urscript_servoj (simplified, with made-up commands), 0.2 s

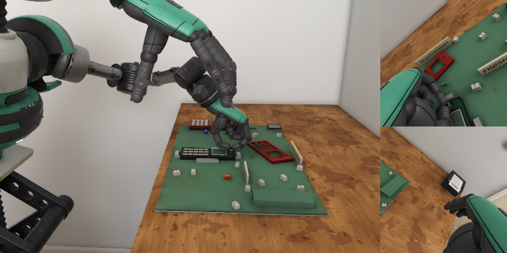R joints 6 121 34 118 102 -66 46, 496 -249 256, 0 0 -100, 100 0 0, 96, tips 15 -12 123, 21 106 124, 4 106 125, -13 107 122, -28 104 102. L joints 74 44 -61 110 39 -85 60, 587 144 23, 0 1 -100, -100 -9 0, 0, tips 17 -36 106, 19 -54 108, 7 -43 67, -10 -41 60, -22 -40 54. Torso joints 148. Base. Camera 540 -726 365, -6 95 -31, 100 7 0
right: servoj([0.1033, 2.1137, 0.5908, 2.0679, 1.7823, -1.1564, 0.8066])
right: rq_move(0)
right: set_thumb([0.015, -0.012, 0.123])
right: set_index([0.021, 0.106, 0.124])
right: set_middle([0.004, 0.106, 0.125])
right: set_ring([-0.013, 0.107, 0.122])
right: set_little([-0.028, 0.104, 0.102])
left: servoj([1.2991, 0.7681, -1.0617, 1.9116, 0.6815, -1.4918, 1.0528])
left: rq_move(255)
left: set_thumb([0.017, -0.036, 0.106])
left: set_index([0.019, -0.054, 0.108])
left: set_middle([0.007, -0.043, 0.067])
left: set_ring([-0.010, -0.041, 0.060])
left: set_little([-0.022, -0.040, 0.054])
set_torso([0.148])
set_base([0.000, 0.000, 0.0000])

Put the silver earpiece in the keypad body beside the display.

left: servoj([1.2812, 0.7895, -1.0450, 1.9191, 0.7032, -1.4509, 1.0418])
left: set_thumb([0.018, -0.040, 0.104])
left: set_index([0.019, -0.052, 0.106])
left: set_middle([0.006, -0.043, 0.067])
left: set_little([-0.021, -0.040, 0.054])
set_base([0.000, 0.000, -0.0002])
